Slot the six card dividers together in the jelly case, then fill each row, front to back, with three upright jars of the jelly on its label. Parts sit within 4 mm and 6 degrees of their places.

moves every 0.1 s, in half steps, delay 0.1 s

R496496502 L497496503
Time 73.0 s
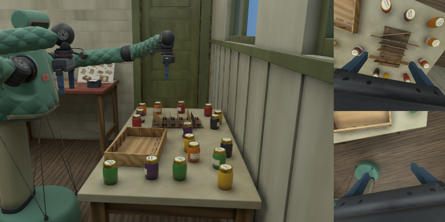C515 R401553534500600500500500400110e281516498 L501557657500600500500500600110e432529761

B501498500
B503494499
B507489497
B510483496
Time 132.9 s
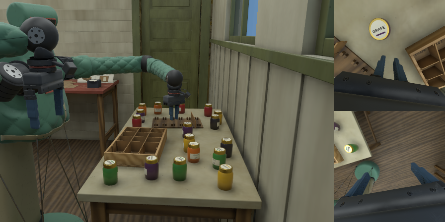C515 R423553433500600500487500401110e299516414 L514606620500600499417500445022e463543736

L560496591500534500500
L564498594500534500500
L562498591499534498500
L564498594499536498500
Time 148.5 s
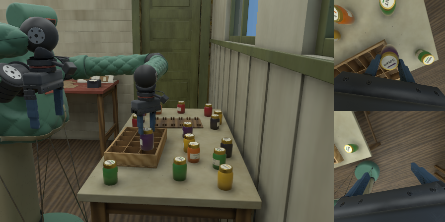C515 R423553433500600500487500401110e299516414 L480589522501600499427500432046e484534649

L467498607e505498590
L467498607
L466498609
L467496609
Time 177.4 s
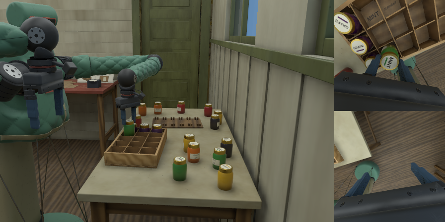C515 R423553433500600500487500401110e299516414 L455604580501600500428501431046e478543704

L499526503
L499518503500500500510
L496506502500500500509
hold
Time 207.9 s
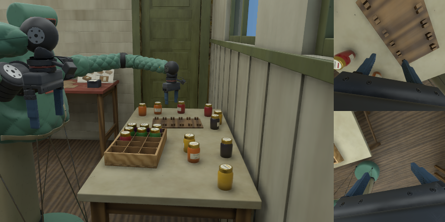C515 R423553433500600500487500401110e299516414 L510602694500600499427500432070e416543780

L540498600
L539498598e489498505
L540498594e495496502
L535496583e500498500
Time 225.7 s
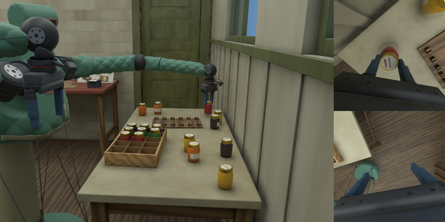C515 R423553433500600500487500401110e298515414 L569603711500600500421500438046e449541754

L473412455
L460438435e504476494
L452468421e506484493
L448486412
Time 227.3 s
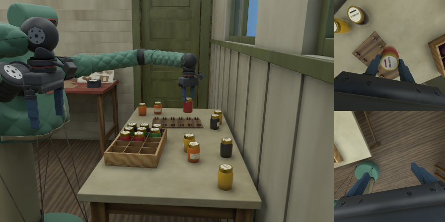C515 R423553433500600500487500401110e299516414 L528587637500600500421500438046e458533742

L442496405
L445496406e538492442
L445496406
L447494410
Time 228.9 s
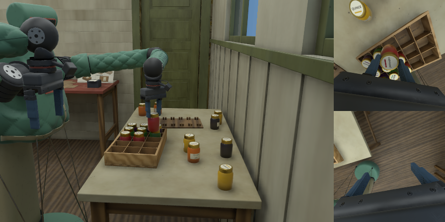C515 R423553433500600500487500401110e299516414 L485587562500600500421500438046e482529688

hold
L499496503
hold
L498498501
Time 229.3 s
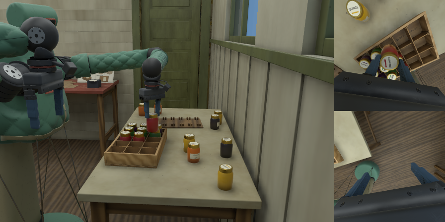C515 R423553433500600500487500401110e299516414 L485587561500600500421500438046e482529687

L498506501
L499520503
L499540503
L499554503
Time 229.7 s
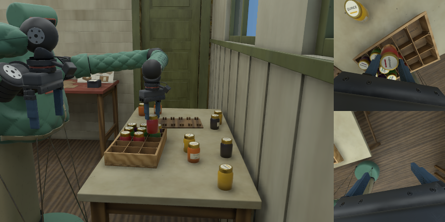C515 R423553433500600500487500401110e299516414 L485591561500600500421500438046e482532687

L499558503
L499556503
L496548502
L496540502e503526488
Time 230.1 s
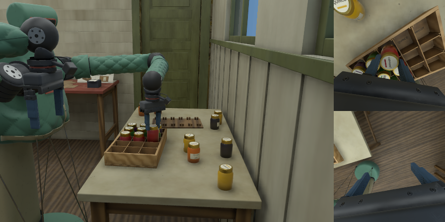C515 R423553433500600500487500401110e299515414 L485604561500600500421500438046e483539687

L499528503e502518490
L499516503498500501524e501512493
Re516514493 L498506501
L498498501
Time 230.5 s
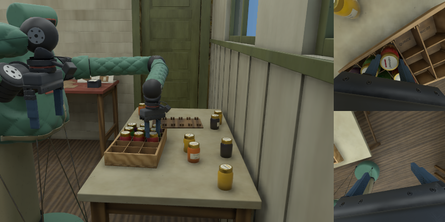C515 R423553433500600500487500401110e299516414 L485610561500600499421499438046e483541687

hold
hold
hold
hold
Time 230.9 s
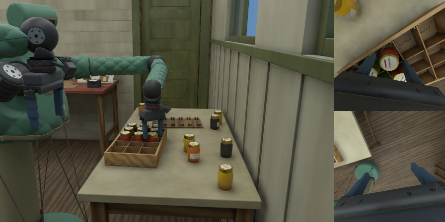C515 R423553433500600500487500401110e299516414 L485610561500600499421499438070e483540687

hold
L497486503
L499474503
L510462502
L525456502
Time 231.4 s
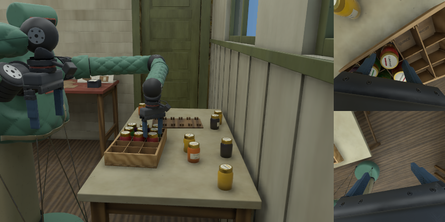C515 R423553433500600500487500401110e299516414 L485607561500600499421499438070e483538687

L552466503
L579482504
L592494505
L593496502
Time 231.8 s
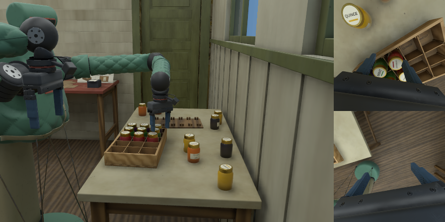C515 R423553433500600500487500401110e299516414 L499602561500600499421499438070e483537687

L593496502501500497500
L589496504
L574496504
L559496504
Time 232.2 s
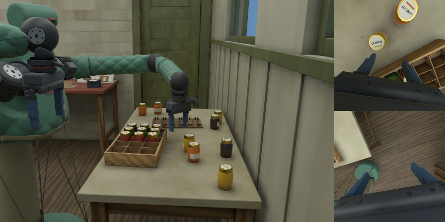C515 R423553433500600500487500401110e299516414 L519602561500600500421500438070e483538683

L539496504
L525496502
hold
L501498502
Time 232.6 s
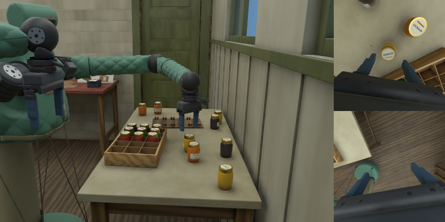C515 R423553433500600500487500401110e299515414 L527602561500600500421500438070e484538681

hold
hold
L499508503
L499520503
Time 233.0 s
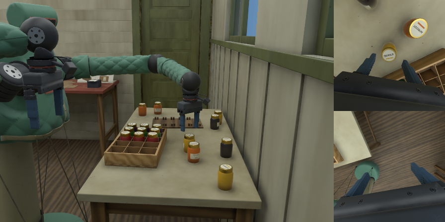C515 R423553433500600500487500401110e299516414 L527603562501600500421500438070e484539681

L499534503
L499540503
L499534503
L499520503
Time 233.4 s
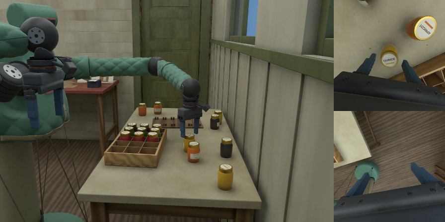C515 R423553433500600500487500401110e299516414 L527611562500600500421500438070e484543681

L497508503
hold
hold
L498498501500500500460
L498498501500500500460
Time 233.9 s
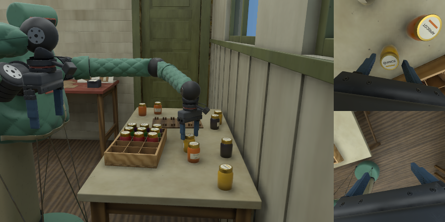C515 R423553433500600500487500401110e299516414 L527612562501600500421500438070e484544681

L499498503500500500460
L499498503500500500460
L497496503500500500490
L497496503500500500490
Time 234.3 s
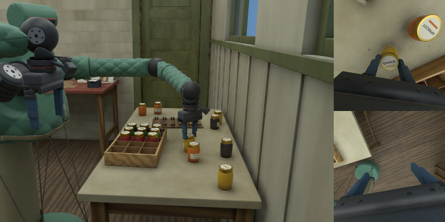C515 R423553433500600500487500401110e299516414 L527612562500600500421500438046e484544681

L499496503500498500490
hold
hold
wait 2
L496484502
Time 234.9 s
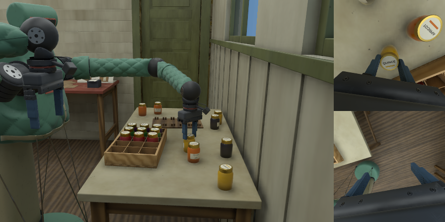C515 R423553433500600500487500401110e299516414 L527612562500600500422500438046e484544681

L496466502
L494436501
L485410500e500456489
Re516514493 L468402497e498452495
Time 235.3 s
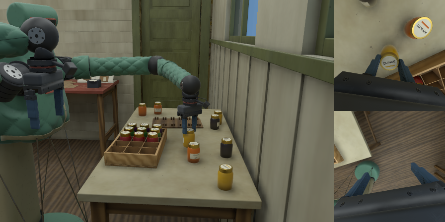C515 R423553433500600500487500401110e299516414 L526600562500600500422500438046e483537681

L449412494e499460492
L424434488
L407466487
L395484485
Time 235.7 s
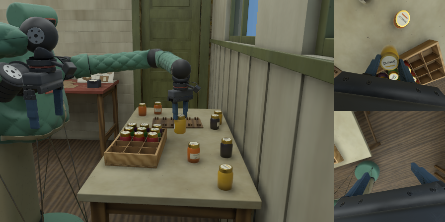C515 R423553433500600500487500401110e299516414 L511587559501600500422501438046e483530683

L394494484
L390498483
L390496483
L390496483e503492472
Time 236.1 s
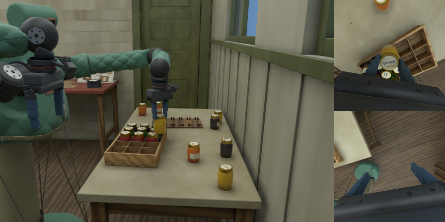C515 R423553433500600500487500401110e299516414 L488587555501600500422500438046e483529682

L389496482
L389498482
L397498485
L409496488
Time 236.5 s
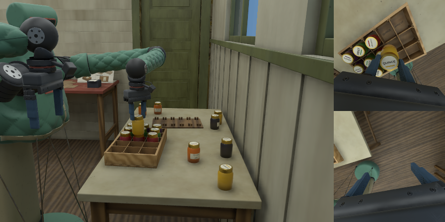C515 R423553433500600500487500401110e299516414 L464587551501600500422500438046e483526676

L423496490
L445496494
L465496496
L484496498
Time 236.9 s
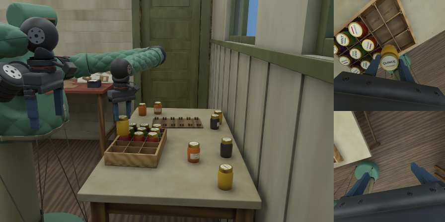C515 R423553433500600500487500401110e299516414 L452587549500600500422500438046e483526671

hold
hold
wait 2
L498508501
L498522501
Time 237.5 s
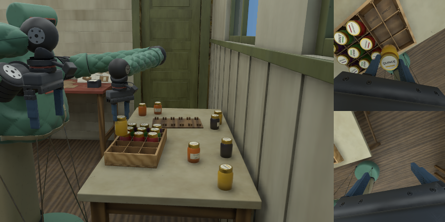C515 R423553433500600500487500401110e299516414 L452587549500600500422500438046e484526670

L499540503498502501500
L499556503
L499560503e503534488
L498554501
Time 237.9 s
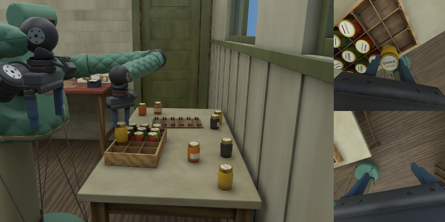C515 R423553433500600500487500401110e299516414 L452598548500600499421499438046e484533670

L497548503
L497542503
L499528503
L498516501500500500524
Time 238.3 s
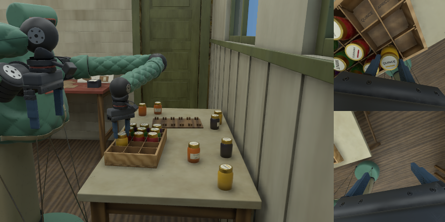C515 R423553433500600500487500401110e299516414 L452609549500600499421499438046e485538670

L498506501
hold
hold
hold
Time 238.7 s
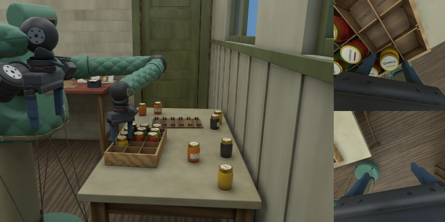C515 R423553433500600500487500401110e299516414 L452610548500600499421499438070e485539669

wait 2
R499500503
R503504501502504499500
R509510500504506498500e521530488
R515516500504508498500e528538485
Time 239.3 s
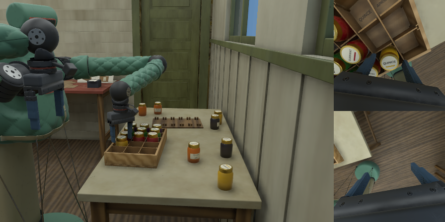C515 R424554433500600501485501401110e300518413 L452610548500600499421499438070e485539670

R522522499506510499500e534546483
R525528502508510499500e538550483
R530532504508512499500e543554483
R537536505508514499500e549558483
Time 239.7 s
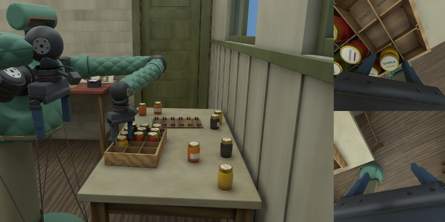C515 R429560432501600507478507403110e306526410 L452610548500600499421499438070e485539669

R543540509508514499500e556558484
R550542515508516499500e565560484
R556544519507516501500
R563542523507516501500
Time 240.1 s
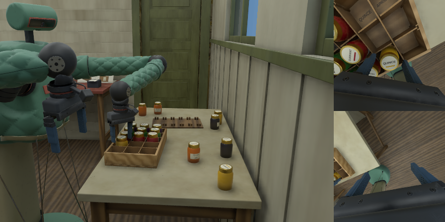C515 R440570434502599513466513407110e317538407 L452610548500600499421499438070e485539670

R568546529507516501500
R574544537507516501500
R576540543506516504500
R578538548504516505500e602540503
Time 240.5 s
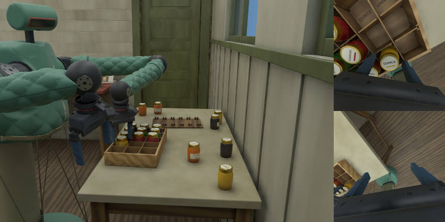C515 R453579439502598518457517411110e329547406 L452610548500600499421499438070e485539670

R580534552502516504500e596512505
R588530559499516503500e610508510
R600530572498518505500e630514517
R595522571495516504500e621510521
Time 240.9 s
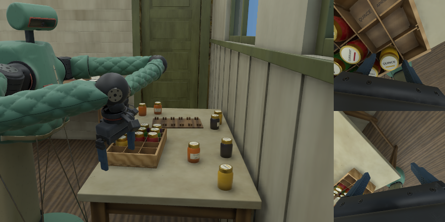C515 R472588451501598519445516418110e355553408 L451610548500600499421499438070e485539670

R578516562495512502500e604500522
R570510559495512502500e598492524
R565502558492512501500e598492529
R563500557492512501500e593488531
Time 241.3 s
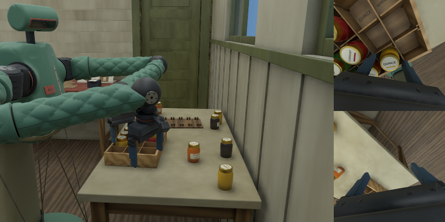C515 R490592464499599515437511423110e375551413 L452610548500600499421499439070e485539669

R559500553489510500500e589484533
R554496548489510500500e579478530
R546494543491510500500e573480531
R539490539491508500500e562480527
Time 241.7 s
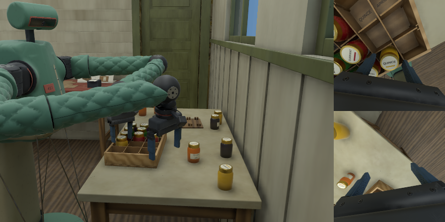C515 R501593474499600509431505427110e387547417 L452610548500600499421499438070e485539669

R533490534491506500500e553482527
R527492527492506497500e546484525 Le501506497
R522492521495506498500e538486520
R516492517495504498500e535492519
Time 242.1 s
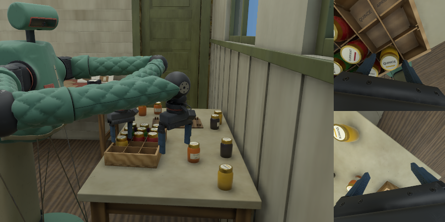C515 R510591481500600502427501432110e398541423 L452610548500600499421499439070e485538669

R510492513e526498515 L499496503
Re517504510
hold
hold
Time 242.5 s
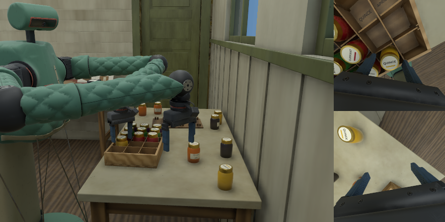C515 R512591483500600500426500432110e400540424 L452610549500600499421499438070e485538669

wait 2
R497494503
R498492505
R497492503
hold
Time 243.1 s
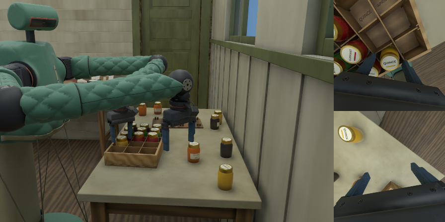C515 R512590483500600500426500432110e400540424 L452610549500600499421499438070e485538669

hold
hold
R510500502498502501460 L498482501
R524504500 L500466504
R547510501500500500500 L511450515500506500500
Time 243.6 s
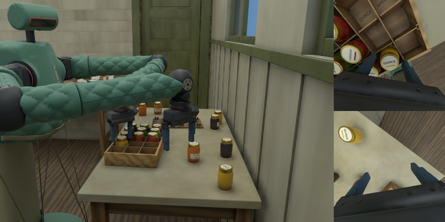C515 R514591483500600500426500433096e402540425 L452608548500600499421499438070e485536670

R567516499 L526444530500514500500
R584520498 L548458549500524500500
R593522498e581508558 L563478564500534500500
R593524498 L574492572500538500500
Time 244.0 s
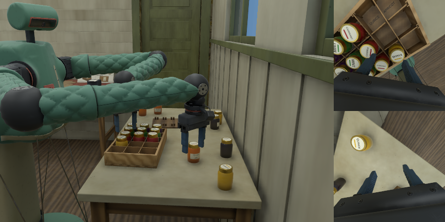C515 R530595482499600501426500433070e415541434 L460599556500600499413500450070e483533682

R588520496 L574496572500538500500
R576520494 L574496572500538500500
R557516496 L569498572500538500500e483510571
R540508496497500499500 L572496573499538498500e481508570
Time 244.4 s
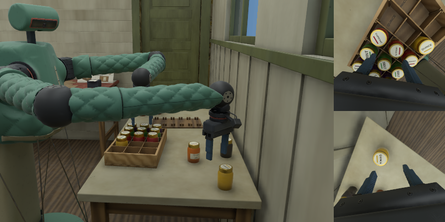C515 R548601481499600501426500433070e427543444 L476599572499600499403499477070e479534700

R523502498 L574496572499538498500e481512561
L574498572500538500500e481516556
R501496502 L574496572500538500500e482510548
L575498574500538500500
